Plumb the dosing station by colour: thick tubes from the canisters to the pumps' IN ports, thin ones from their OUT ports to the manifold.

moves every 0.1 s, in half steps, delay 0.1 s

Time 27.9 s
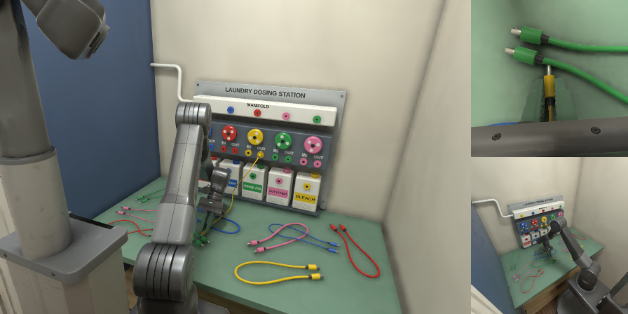C520 R478662474475579444409500541011e472542453

R500448500500504500500
R495418512502520499500
R489400525503540498500
R483392539505562497500
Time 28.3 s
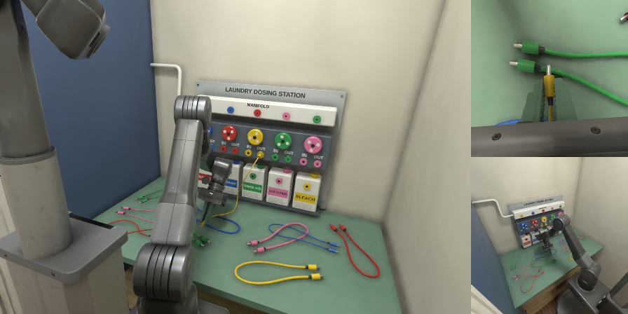C520 R476646477468580450416500555011e474534443

R480392550504578495500
R479398557503584496500
R479402557503584496500
R479404557503586496500
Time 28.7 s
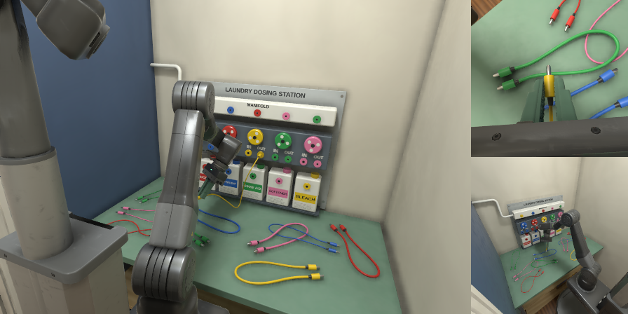C520 R472624489448583479463500593011e476523428

R479406557502586495500
R482408558502586495500
R483408560501586497500
R484408557500586500500
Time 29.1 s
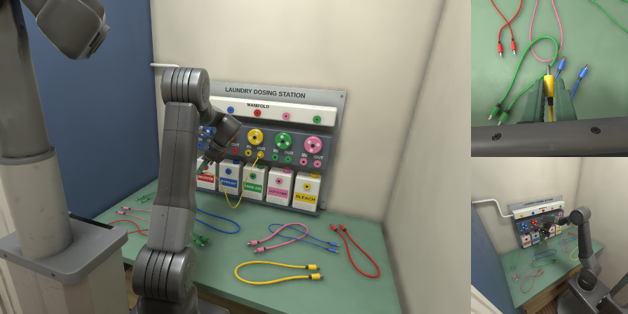C520 R468604502449585514527500596011e472515412

R485408556500584500500
R486412553500582500500
R487416551503578501500
R488418548505574504500
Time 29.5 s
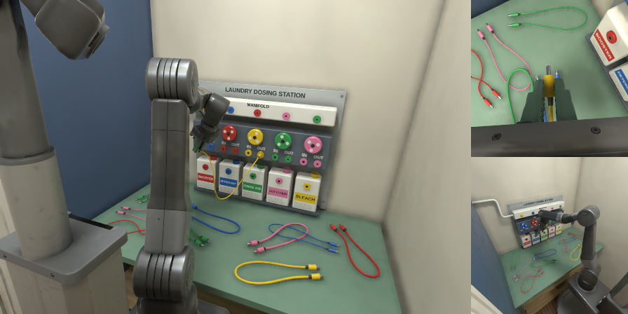C520 R465584515467585541578500563011e467511402

R489420547506572503500
R491422546506570503500
R491422546506568503500
R493422550507568501500
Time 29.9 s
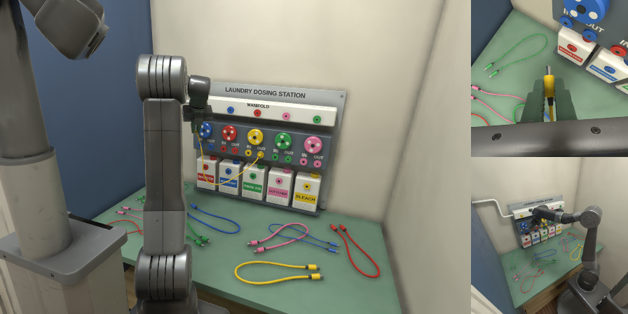C520 R463567525491582556599500516011e463510400

R494424556509570500500
R502434565509564500500
R509448570506554499500
R513474561504532500500
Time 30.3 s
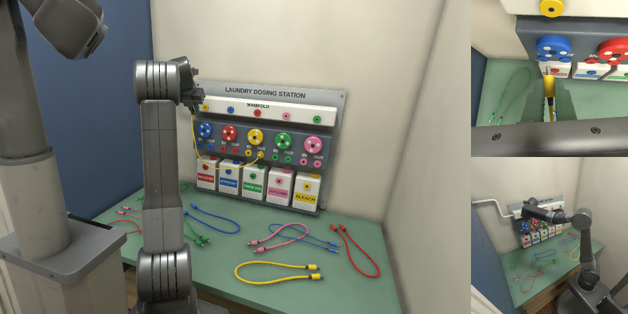C520 R463552539519579558595500469011e457515414

R515496544
R514502522502502499500
hold
R503498496500500500500
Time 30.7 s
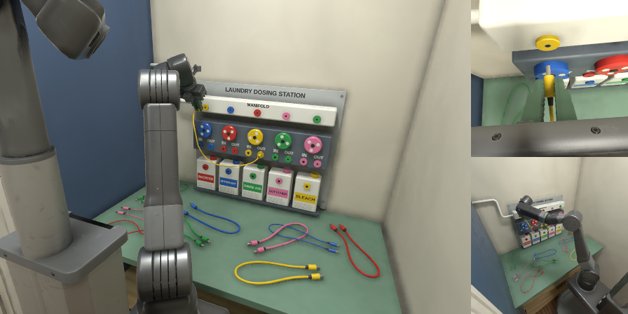C520 R465552546522578558593500464011e456519420

hold
hold
R506498506
R509496516
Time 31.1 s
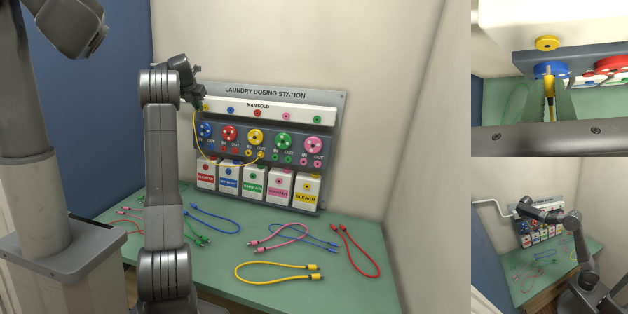C520 R465552546522578558593500464011e456519421

R512496521
R512496521503500501500
R510496517
R509496511
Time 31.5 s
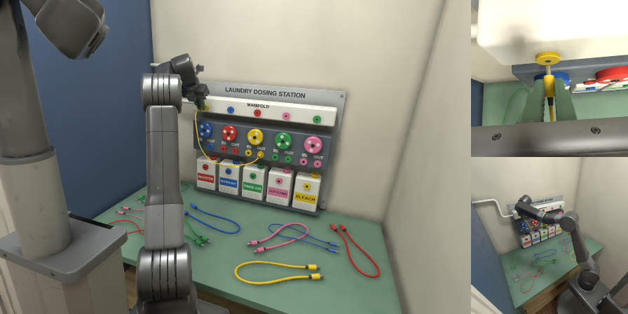C520 R467552551522578559593500464011e456522426

R508498510
R505500509
R504500507
hold
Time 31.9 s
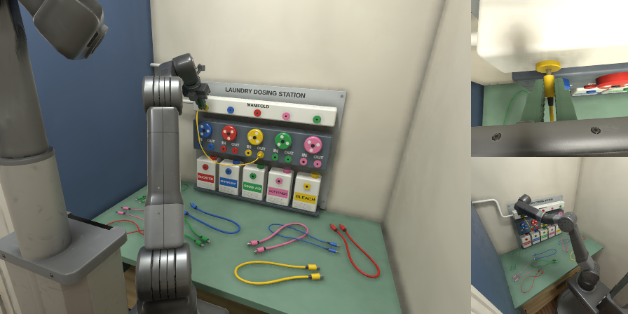C520 R468552553522578559593500464011e456523428

hold
hold
R506500510502500499500
R511502519503500498500
R513502527506500499500
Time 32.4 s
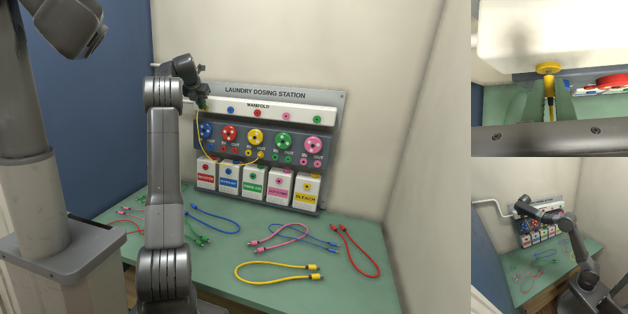C520 R468552554522578558593500464011e456524430

R515502535
R514502529
R512502525
R508502514
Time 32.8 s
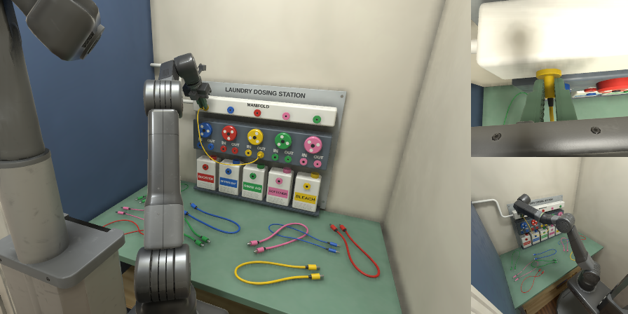C520 R469551555522578558594500465011e456526432

R504502503505500497500
R502502499503500498500
hold
hold
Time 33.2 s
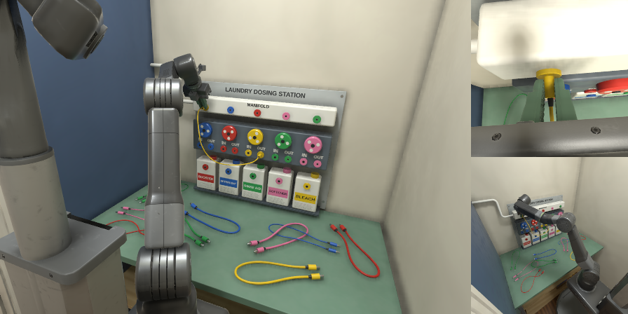C520 R469551555522577559594500465011e456524430

R504502500500500500500
R503500498498500501500
R502500495
R500502491500500500519
hold
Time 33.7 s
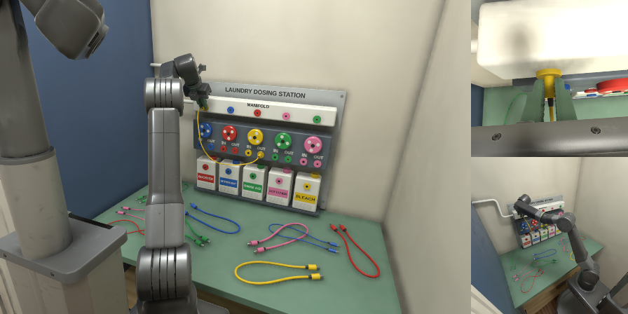C520 R469551555522578559594500465011e457524429

hold
hold
hold
hold
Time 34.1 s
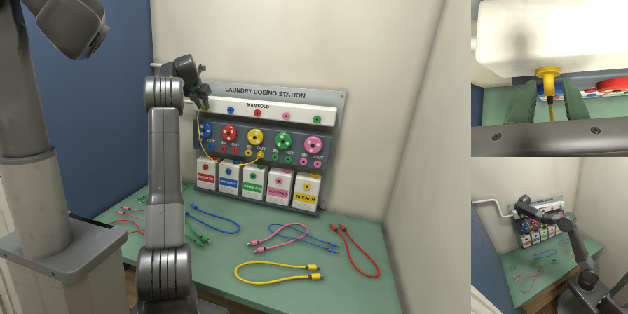C520 R469552554522577559594500465030e456523429

R501498497
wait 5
R503498496
hold
hold
hold
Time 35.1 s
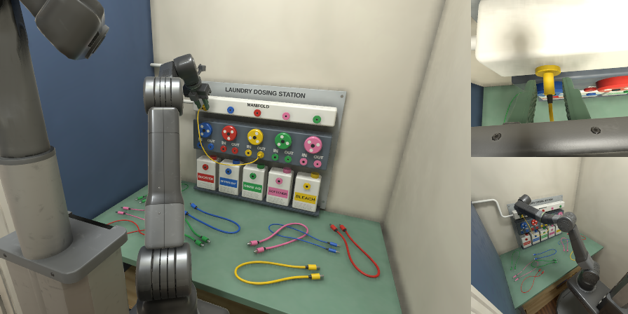C520 R469552554522578559594500465030e456523429

R496480480
R485466460500502500495
R458466441500508500500
R434482434498516501500
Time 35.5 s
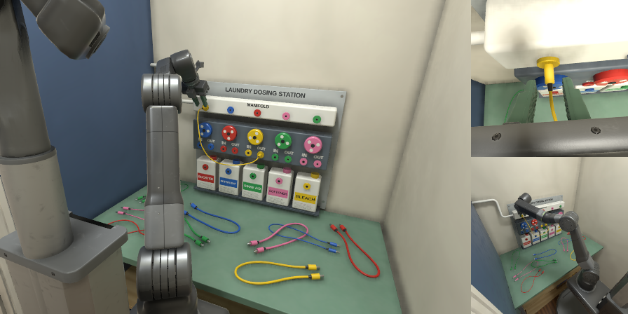C520 R464547547523578558593500462030e455520423

R419516433498522501500
R420548434497528502500
R433572432497532502500
R447584429497532502500
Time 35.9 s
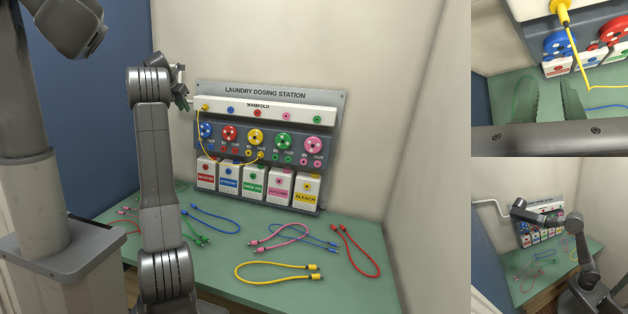C520 R447556533534579551583500445025e449517414

R462592427498532501500
R472592424498532501500
R475594422499532503500
R477594421499534503500
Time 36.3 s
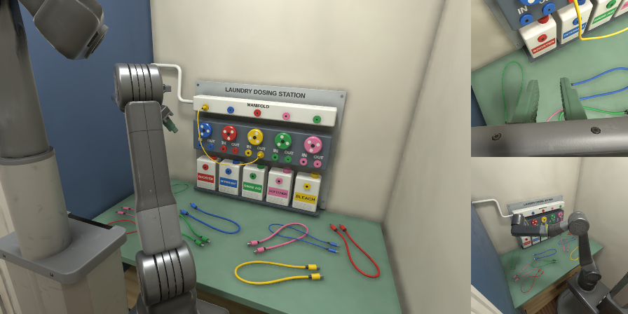C520 R439576517544580541568500426025e446515409

R478594423498534501500
R478596423498534501500
R478596423500534500500
R480594422500532500500
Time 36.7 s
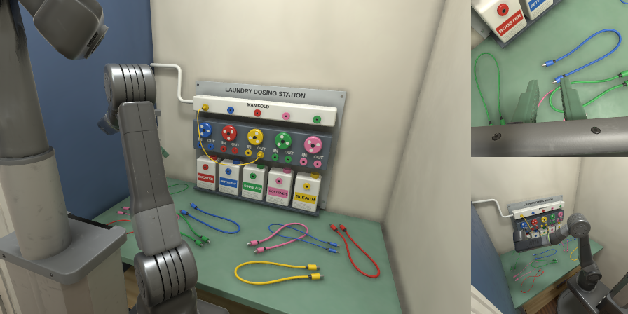C520 R434598500554580528547500411025e441516408

R480594422500532500500
R481596424500532500500
R481598424499532498500
R482596426499532498500
